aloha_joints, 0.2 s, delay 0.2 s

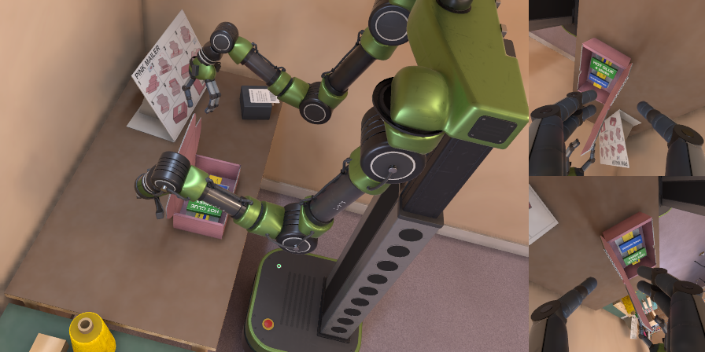R joints 8 12 105 14 -87 -156, 558 -201 272, -10 46 -88, -92 29 26, 55, tips 0 -36 146, 12 36 146, -12 35 147. L joints 2 11 106 10 -86 -150, 557 155 272, -10 -46 -88, 92 30 -26, 55, tips 0 37 145, 12 -35 146, -12 -36 146. Torso joints 763. Base. Camera 303 877 1372, 0 -62 -79, -97 -19 14
[0.038, 0.196, 1.854, 0.183, -1.506, -2.620, 0.44, 0.000, 0.037, 0.145, 0.012, -0.035, 0.146, -0.012, -0.036, 0.146, 0.143, 0.208, 1.837, 0.240, -1.517, -2.721, 0.44, 0.000, -0.036, 0.146, 0.012, 0.036, 0.146, -0.012, 0.035, 0.147, 0.763, 0.000, 0.000, 0.000]

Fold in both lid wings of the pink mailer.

[0.005, 0.155, 1.758, 0.172, -1.359, -2.624, 0.32, 0.000, 0.028, 0.145, 0.012, -0.028, 0.146, -0.012, -0.028, 0.146, 0.110, 0.153, 1.760, 0.225, -1.372, -2.715, 0.31, 0.000, -0.028, 0.146, 0.012, 0.027, 0.146, -0.012, 0.027, 0.147, 0.763, 0.000, 0.000, 0.000]
